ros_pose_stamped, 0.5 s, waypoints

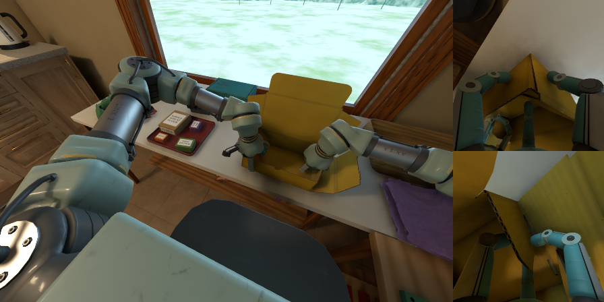R 561 -137 11, 30 -2 -95, -85 -45 -26, 0, tips 0 -7 132, 9 7 132, -6 1 132. L 487 82 44, 24 -14 -96, 27 96 -7, 68, tips 0 42 144, 36 -21 143, -36 -21 143. Base. Head 23 49. Camera 97 31 520, 61 26 -75, 39 -92 0
right_pose: {position: {x: 0.5614, y: -0.1366, z: 0.0106}, orientation: {x: -0.842, y: 0.517, z: -0.133, w: 0.073}}
right_gripper: {position: 0.0001}
right_thumb: {thumb_x: 0.0000, thumb_y: -0.0073, thumb_z: 0.1317}
right_index: {index_x: 0.0090, index_y: 0.0069, index_z: 0.1318}
right_middle: {middle_x: -0.0055, middle_y: 0.0010, middle_z: 0.1316}
left_pose: {position: {x: 0.4866, y: 0.0825, z: 0.0440}, orientation: {x: 0.132, y: 0.981, z: -0.053, w: 0.131}}
left_gripper: {position: 0.0676}
left_thumb: {thumb_x: 0.0000, thumb_y: 0.0424, thumb_z: 0.1440}
left_index: {index_x: 0.0358, index_y: -0.0214, index_z: 0.1433}
left_middle: {middle_x: -0.0359, middle_y: -0.0205, middle_z: 0.1433}
base: {forward: 0.0000, left: 0.0000, turn_left: 0.000}
head: {pan: 0.401, tilt: 0.848}

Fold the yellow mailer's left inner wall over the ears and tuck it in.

right_pose: {position: {x: 0.5610, y: -0.1368, z: 0.0076}, orientation: {x: -0.843, y: 0.516, z: -0.132, w: 0.072}}
right_gripper: {position: 0.0063}
right_thumb: {thumb_x: 0.0000, thumb_y: 0.0066, thumb_z: 0.1199}
right_index: {index_x: -0.0088, index_y: -0.0060, index_z: 0.1152}
right_middle: {middle_x: 0.0139, middle_y: -0.0076, middle_z: 0.1128}
left_pose: {position: {x: 0.4843, y: 0.0926, z: 0.0326}, orientation: {x: 0.156, y: 0.980, z: -0.035, w: 0.121}}
left_gripper: {position: 0.0314}
left_thumb: {thumb_x: 0.0000, thumb_y: 0.0264, thumb_z: 0.1389}
left_index: {index_x: 0.0184, index_y: -0.0102, index_z: 0.1383}
left_middle: {middle_x: -0.0227, middle_y: -0.0127, middle_z: 0.1395}
base: {forward: 0.0000, left: 0.0002, turn_left: 0.000}
head: {pan: 0.400, tilt: 0.848}
